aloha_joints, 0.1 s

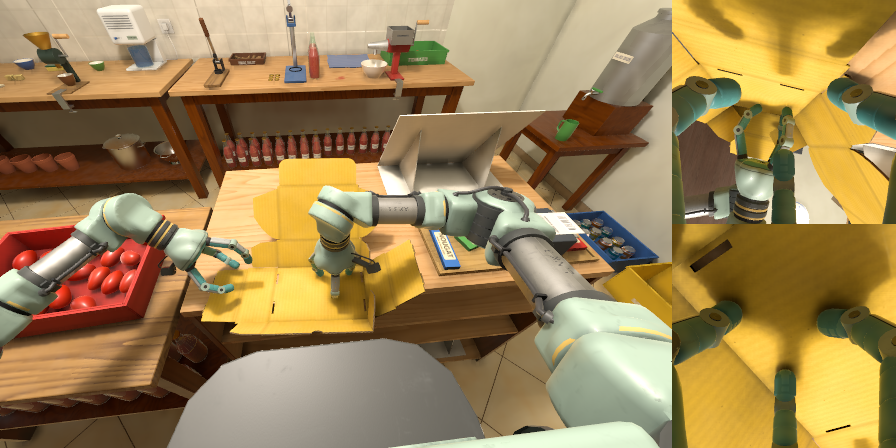R joints 73 20 -87 108 -144 112 114, 429 -34 868, 3 0 -100, -45 89 -1, 59, tips 0 -41 148, 28 18 146, -33 20 148. L joints 48 53 -51 97 -98 92 41, 448 196 909, -12 -71 -69, 76 38 -53, 66, tips 0 41 146, 35 -21 146, -36 -21 147. Torso joints 380. Base. Camera 102 -5 1415, 68 -7 -73, -9 -100 0
[0.838, 0.925, -0.892, 1.685, -1.714, 1.604, 0.711, 0.47, 0.000, 0.041, 0.146, 0.035, -0.021, 0.146, -0.036, -0.021, 0.147, 1.271, 0.349, -1.512, 1.886, -2.522, 1.962, 1.988, 0.42, 0.000, -0.041, 0.148, 0.028, 0.018, 0.146, -0.033, 0.020, 0.148, 0.380, 0.000, 0.000, 0.000]

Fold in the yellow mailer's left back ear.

[0.843, 0.920, -0.894, 1.679, -1.716, 1.607, 0.712, 0.47, 0.000, 0.041, 0.146, 0.036, -0.021, 0.146, -0.036, -0.021, 0.146, 1.235, 0.357, -1.523, 1.874, -2.525, 1.942, 1.988, 0.35, 0.000, -0.028, 0.146, 0.033, 0.019, 0.148, -0.027, 0.015, 0.147, 0.379, 0.000, 0.000, 0.000]
